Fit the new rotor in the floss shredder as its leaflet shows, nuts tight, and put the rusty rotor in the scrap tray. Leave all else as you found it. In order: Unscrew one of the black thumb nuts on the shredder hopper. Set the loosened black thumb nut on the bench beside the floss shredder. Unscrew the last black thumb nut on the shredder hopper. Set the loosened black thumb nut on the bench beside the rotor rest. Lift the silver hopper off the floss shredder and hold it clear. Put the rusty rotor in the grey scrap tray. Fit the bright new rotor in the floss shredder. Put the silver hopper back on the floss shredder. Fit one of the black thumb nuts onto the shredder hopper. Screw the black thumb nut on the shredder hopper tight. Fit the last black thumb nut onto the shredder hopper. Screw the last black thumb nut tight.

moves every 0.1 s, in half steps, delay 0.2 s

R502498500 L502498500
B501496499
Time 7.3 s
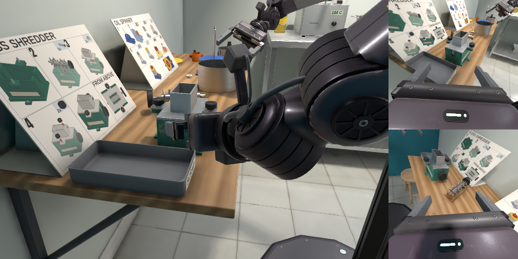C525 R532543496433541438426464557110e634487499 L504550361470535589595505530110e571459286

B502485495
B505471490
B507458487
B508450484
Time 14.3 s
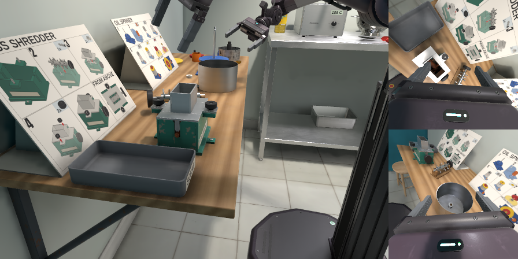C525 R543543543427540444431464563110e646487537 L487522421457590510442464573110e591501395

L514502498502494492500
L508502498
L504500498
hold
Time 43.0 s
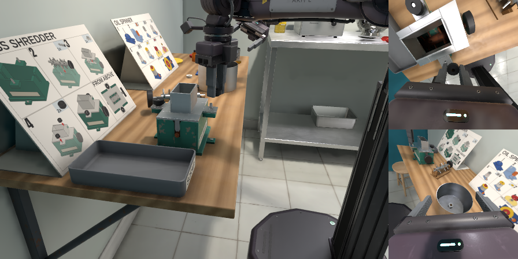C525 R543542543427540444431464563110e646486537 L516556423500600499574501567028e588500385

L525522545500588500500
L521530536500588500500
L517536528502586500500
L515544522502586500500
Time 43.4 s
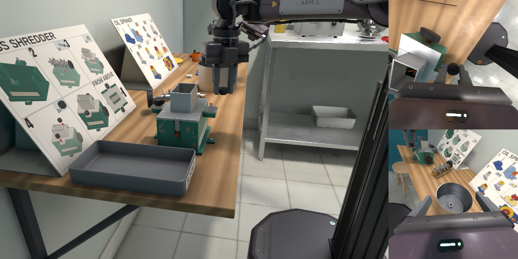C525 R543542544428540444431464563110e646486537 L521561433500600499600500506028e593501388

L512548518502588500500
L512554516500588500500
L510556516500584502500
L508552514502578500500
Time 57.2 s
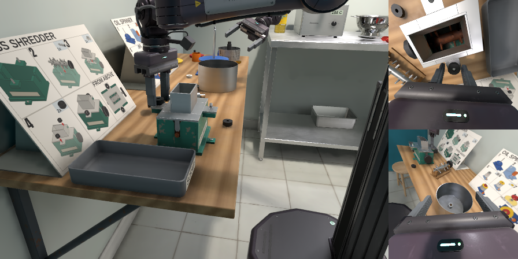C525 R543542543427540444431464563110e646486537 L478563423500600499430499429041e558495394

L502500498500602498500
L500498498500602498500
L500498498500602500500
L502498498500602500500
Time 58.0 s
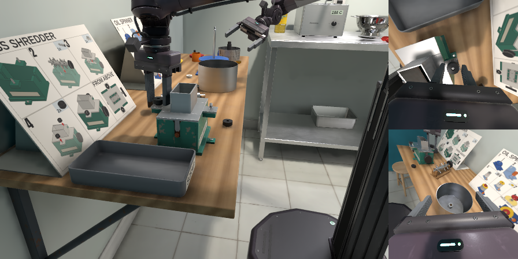C525 R543542543428541444431464563110e646486537 L478563423499600500428500570041e544486383

L500498500500602500500
L502498500500604500500
L502498498500604500500
L502498498500600500500e484484494
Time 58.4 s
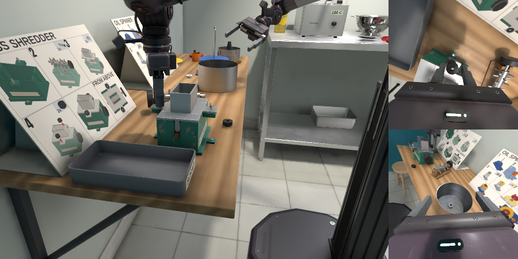C525 R543542543428541444431464563110e646486537 L478563423500600500489500599041e540482380

L502498498502588500500
L502498500502570500500
L502498498500538500500
L502498498500512500500
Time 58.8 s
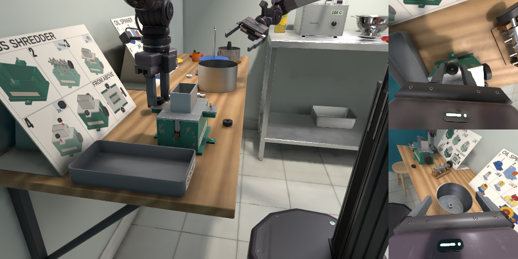C525 R543542543427540444431464563110e646486537 L478563423500600501561500580041e536478377

hold
hold
L502498500500500500477
hold
hold
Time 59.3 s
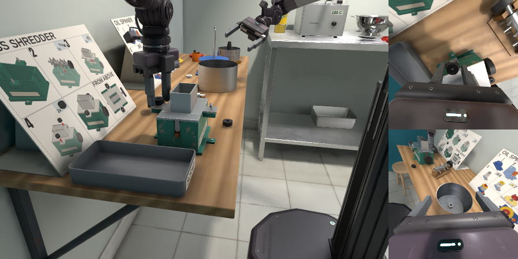C525 R543542543428541444431464563110e646486537 L478563423500600501565500576041e536477377

L502500498
hold
hold
L504500502502496500500
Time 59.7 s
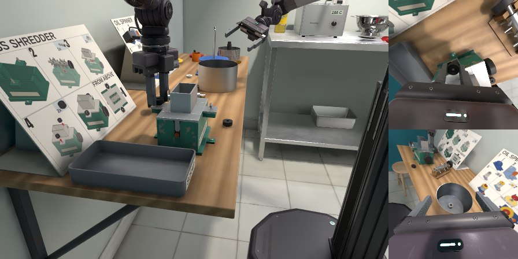C525 R543542543428541444431464563110e646486537 L478563423500600500565500576029e536477377

L504500502502472500500
L504500502502444500500
L504500502502418500500
L504500502502402500500
L504500502502396500500e518524518
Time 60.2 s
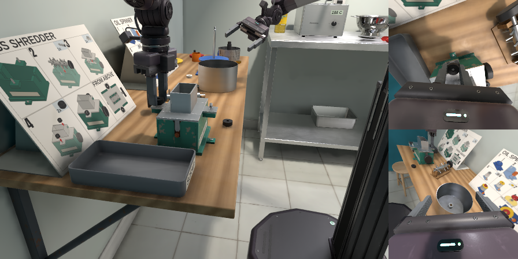C525 R543542543428541444431464563110e646486537 L478563423500600500541500591029e537479378

L504500502502396500500
L504500502502394500500
L504500504502394500500
L504500504500396502500e527522525
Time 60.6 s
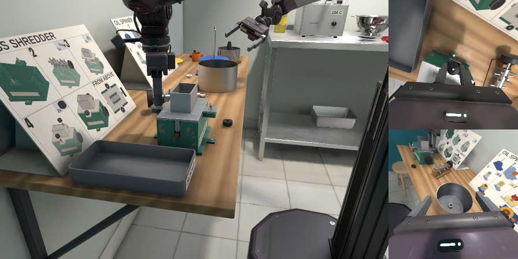C525 R543542543428541444431464563110e646486537 L478563422500600500465500594029e541484381

L504500504500396502500
L504500504502394500500
L504500504502394500500
L502500504502394502500
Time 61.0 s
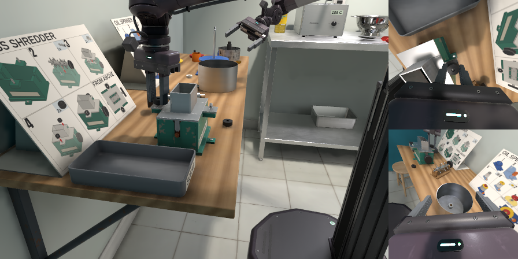C525 R543542543428541444431464563110e646486537 L478563422500600499409500542029e547488386

L502500504502394502500
L502500504502396502500
L502500504502394502500
L502500504502394502500
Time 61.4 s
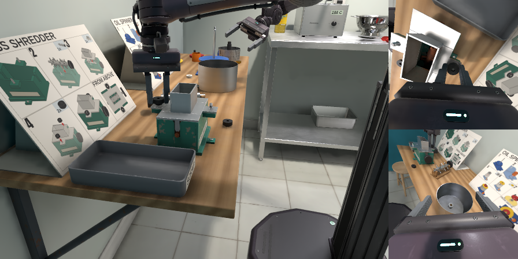C525 R543542543427541444431464563110e646486537 L478562422500600499406500465029e554492391

L502500504500394502500
L502500504500394502500
L502500504500394502500
L502500504500396502500
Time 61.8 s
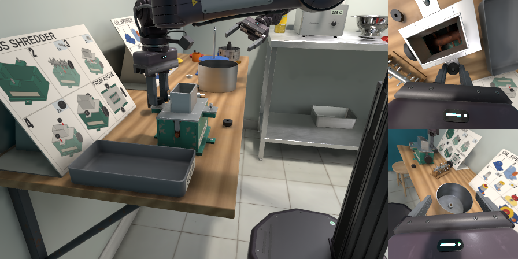C525 R543542543428541444431464563110e646486537 L478562422501600499458499409029e560495396

L502500502500396502500
L502500502500396502500
L502500502502394500500
L502500502502394500500
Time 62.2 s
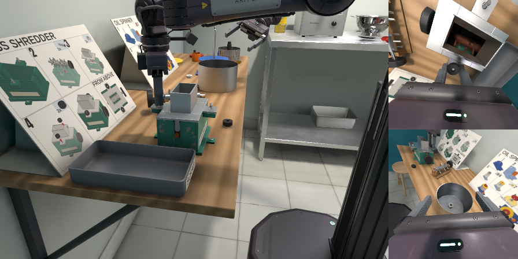C525 R543542543428541444431464563110e646486537 L478562423501600499535499406029e564497398

L502500502500396500500
L502500502502396500500
L502502502502394502500
L502502502500394502500
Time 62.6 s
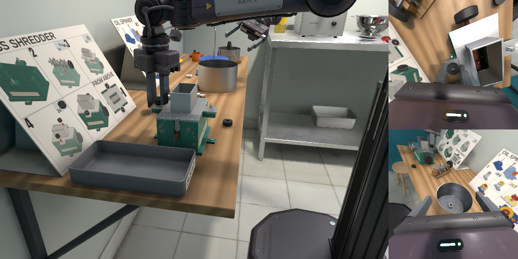C525 R543542543427541444431464563110e646486537 L478562423501600500591499458029e565497401

L502502502500394500500
L502502502502394500500
L502502502502396502500e492496520
L504502502500396500500
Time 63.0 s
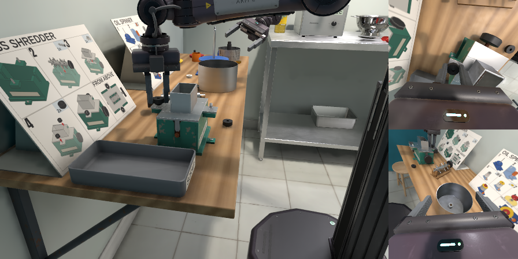C525 R543542543427541444431464563110e646486537 L478562423501600500597499526029e564496404

L504502502500394500500
L504502502500394502500
L504502502500398502500
L504502502500410500500
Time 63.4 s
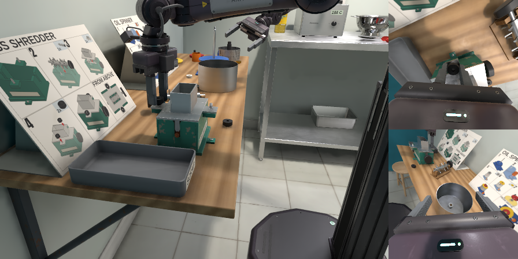C525 R543542543428541444431464563110e646486537 L478562423500600500550500586029e562495408

L504502502502428500500e489488526
L504502502502458500500
hold
hold
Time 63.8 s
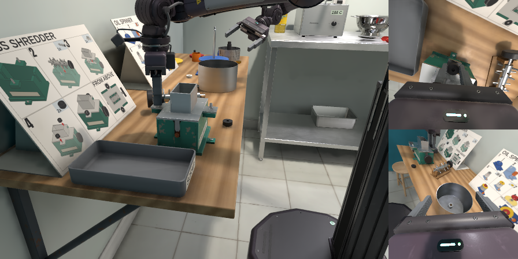C525 R543542543427540444431464563110e646486537 L478562423499600500483500599029e559492415

R502496498 L502498498500500500500
hold
R502498498
hold
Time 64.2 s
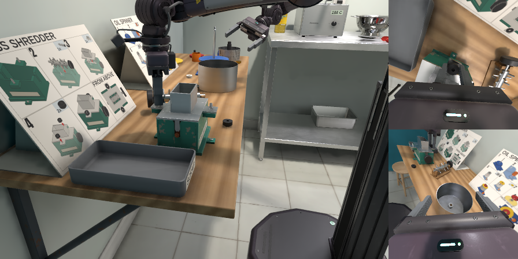C525 R543542543427541444431464563110e646486537 L478562423499600500481500598029e559492415

L502498498
hold
hold
hold
L502498498500500500511
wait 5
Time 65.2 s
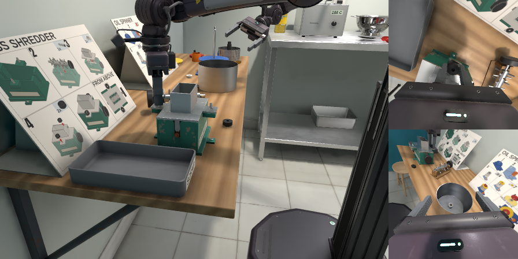C525 R543542543428540444431464563110e646486537 L478562423499600500481500598030e559492415

hold
L502500498502518500500
L504502502502546500500
L504502502500574500500
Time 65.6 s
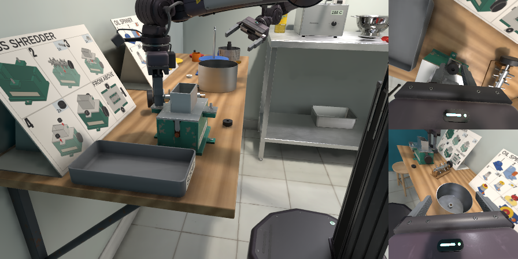C525 R543542543428540444431465563110e646486537 L478562423499600500482500598040e559492414

L504500500500594500500
L502500496500602500500
L502500498500606500500
L502500498500606500500
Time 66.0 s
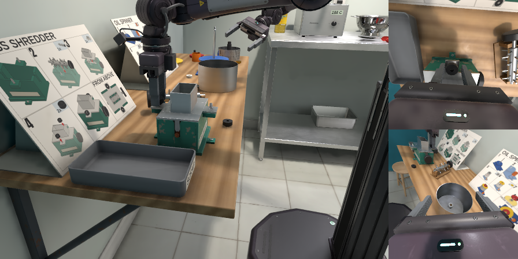C525 R543542543427540444431464563110e646486537 L478563423500600500541500591040e562495409

L502500498502606500500
L502498498502606500500
L502498498500606500500
L502498498500606500500
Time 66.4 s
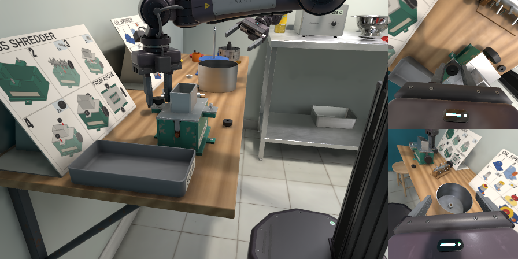C525 R543542543428540444431465563110e646486537 L478563423500600500591500542040e564496405

L502500498502606500500
L502500496502606500500
L502500498500606500500
L502500498500606500500
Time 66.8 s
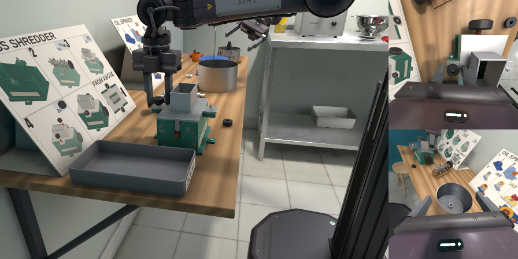C525 R543542543428540444431464563110e646486537 L478563423501600500589499454040e565497401

L500498498502606500500
L500498498502606500500e480494486
L502498498500606500500
L502500498500606500500
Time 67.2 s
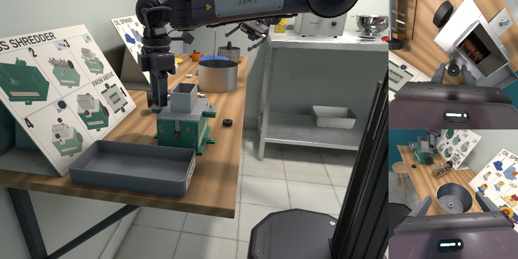C525 R543542543427540444431464563110e646486537 L478563423500600500528500404040e564497398

L502500498500606498500
L502498498500606498500
L502500498500606500500
L502500500502606500500
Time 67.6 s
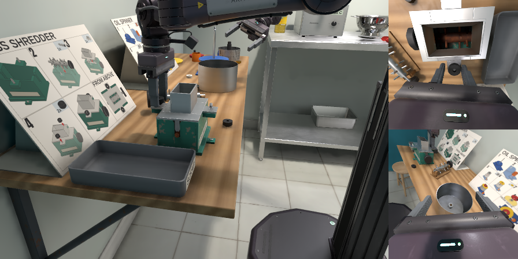C525 R543542543427540444431464563110e646486537 L478563423500600499449499414040e559495394

L502498498500606500500
L500498498500606500500
L502500498500606498500
L502498498500606498500
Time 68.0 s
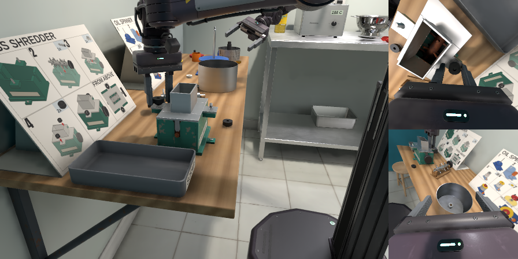C525 R543542543427540444431464563110e646486537 L478563423499600499403499478040e552492389

L502498498500606500500
L502498498502606500500
L504498498502606500500
L502498498500606500500
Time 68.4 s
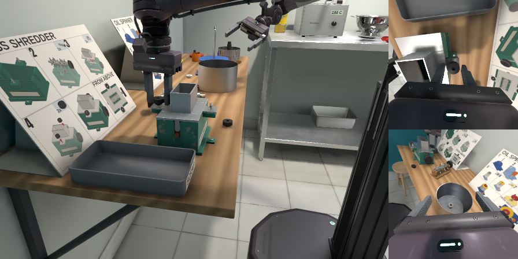C525 R543542543428541444431464563110e646486537 L478563423499600499417500556040e545486383

L502500500500606500500
L502498500500606500500e478480491
L502498498500606500500
L502498500500596500500
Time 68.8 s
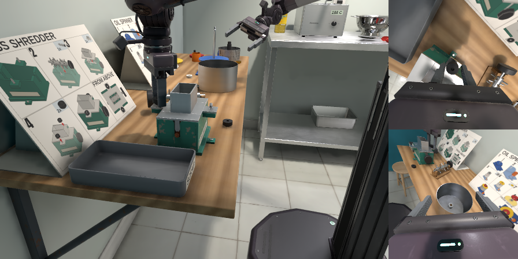C525 R543542543428541444431464563110e646486537 L479563423499600500483500599040e539481379

L500498498500580500500
L502498498502554500500
L502498498502522500500
L502498500500504500500
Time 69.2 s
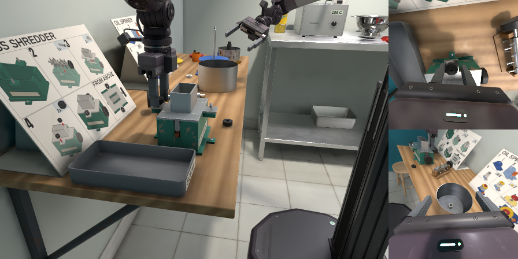C525 R543542543428541444431464563110e646486537 L479563424499600500543500590040e537478377

hold
L502498498500500500477
hold
hold
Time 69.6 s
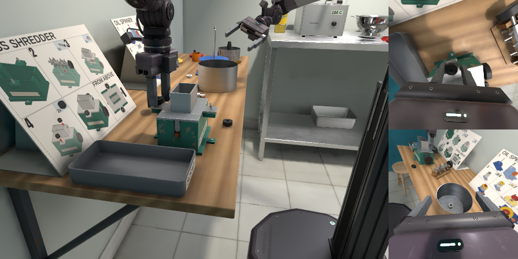C525 R543542543428541444431464563110e646486537 L479563423500600500552500585040e536478377

hold
hold
R502498500
hold
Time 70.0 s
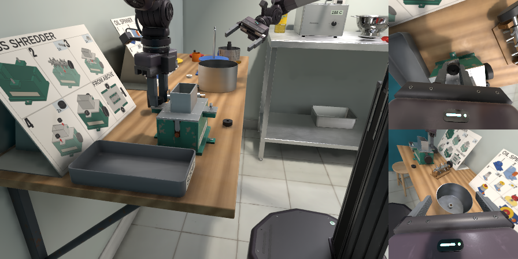C525 R543542543428541444431464563110e646486537 L478563423499600500552500585029e536478377

L506500506502482500500
L506500506502454500500
L506498506502428500500
L504498504502408500500e516522520
L504498504502396500500
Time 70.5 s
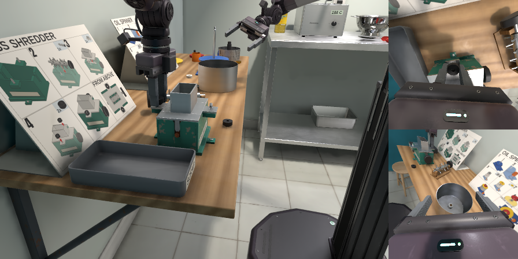C525 R543542543428541444431464563110e646486537 L478563423499600500538500593028e537478377

L504498504502392500500
L504498504502394500500
L504498504502394500500
L504498504502392502500e527524525
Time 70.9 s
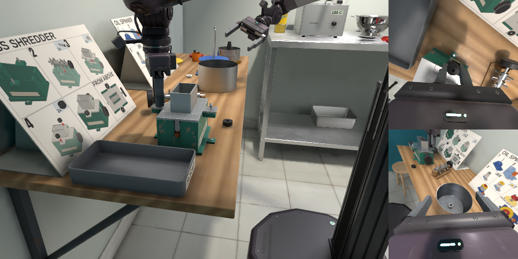C525 R543542543428541444431464563110e646486537 L478563423500600500457500590028e542484381

L504498502500394502500
L504498502502394502500
L504498502502392502500
L504498502500392502500
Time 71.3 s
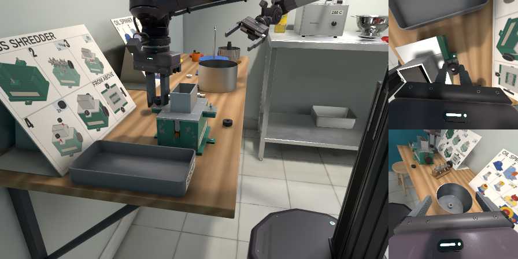C525 R543542543428541444431464563110e646486537 L478563423500600499405500532028e547489386

L504498502500394502500
L504498502502394502500
L504498502500392502500
L504498502500392502500
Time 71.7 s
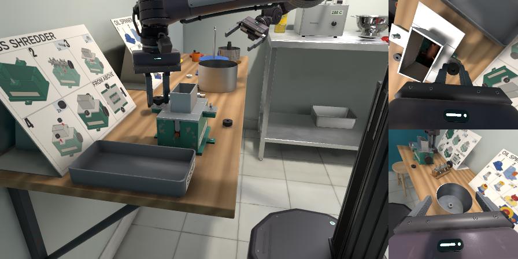C525 R543542543428541444431464563110e646486537 L478563423500600499411500455028e554493392

L504496500500394500500
L506496500500394500500
L506496502500394502500
L506496502500392500500
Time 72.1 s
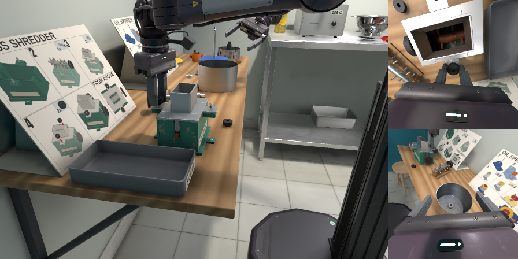C525 R543542543428541444431464563110e646486537 L478563423501600499470500405028e561496396

L504496502500392500500
L504496502500394500500
L504496502500394500500
L504496502500394500500
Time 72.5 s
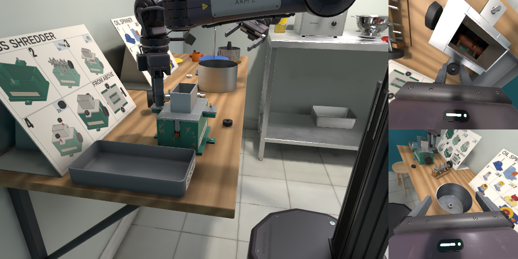C525 R543542543428541444431464563110e646486537 L478563423501600500548499412028e564497398

L504496502500392500500
L504496502500392500500
L502496502500394500500
R502498498 L502498500500394500500
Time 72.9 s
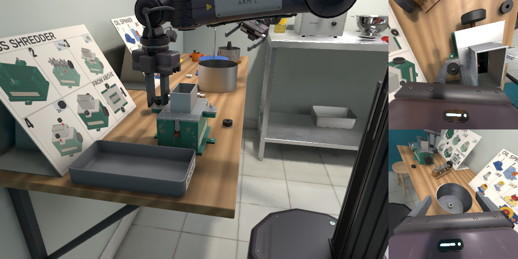C525 R543542543428541444431464563110e646486537 L478563423501600500596499473028e565497401

L502498500500394500500
L502498500500394502500
L502498500500394502500
L502498500500404500500e486492520
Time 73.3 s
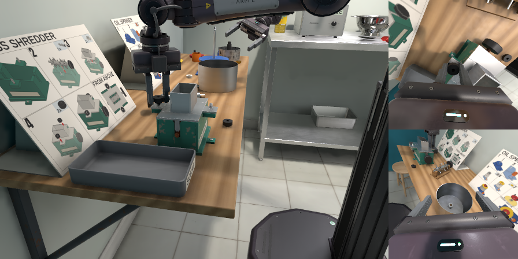C525 R543542543427540444431464563110e646486537 L478562423501600500591499541028e564496404

L502500500500420500500
L502498500502448500500
L502494500502478500500
L502492500
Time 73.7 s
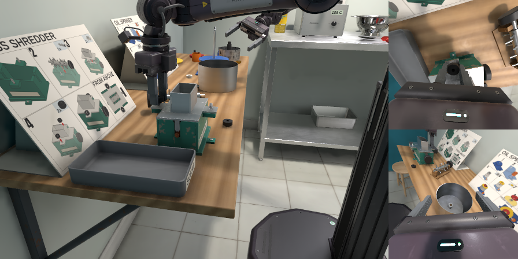C525 R543542543427541444431464563110e646486537 L478562423499600500537501593028e562495409

hold
hold
hold
L502482502500506500500
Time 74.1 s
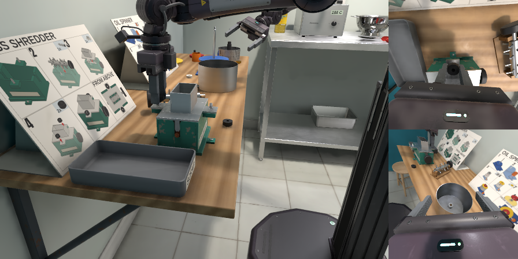C525 R543542543428540444431464563110e646486537 L478561423500600500533500595028e562495409

L502468508500518498500
L507472526502542498500
L511486540500562500500
L515494554500576500500
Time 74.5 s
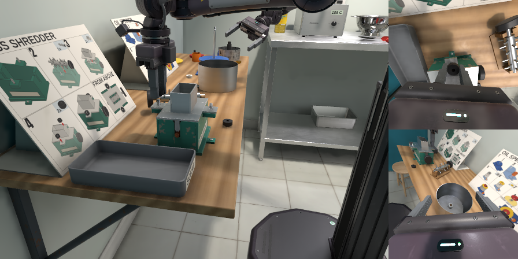C525 R543542543428540444431465563110e646486537 L478557426501600500547499588028e561495406

L517498562500582500500
L521500562502584500500
L527498557502586500500
L537498549502586500500
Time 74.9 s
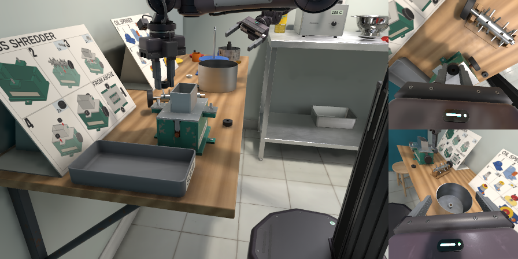C525 R543542544427540444431464563110e646486537 L482557439501600500589500545028e564496407

L545500541500584500500
L551498533500584500500
L557498527502584500500
L562502521502584500500
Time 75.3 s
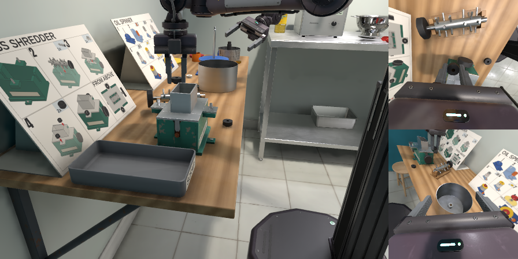C525 R543542543428540444431464563110e646486537 L491556449500600499598500481028e569498405

L564504518500586500500
L560510517500586500500
L556518515500584498500
L550528513500584498500
